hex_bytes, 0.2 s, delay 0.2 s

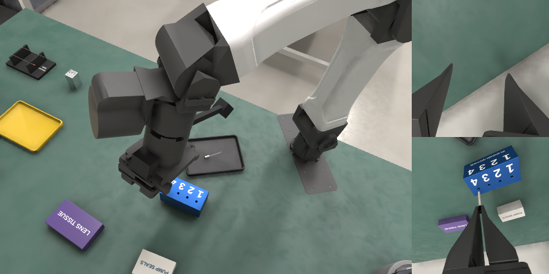R -23 469 222, -18 95 -25, 82 1 -57, 5. L 40 442 -233, 4 100 5, 20 4 -98, 75. Camera 1409, 7 84 54, 100 -8 0

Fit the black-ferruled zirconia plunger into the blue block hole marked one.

85194A7E37F27ED7E6FFF800800800800800800000
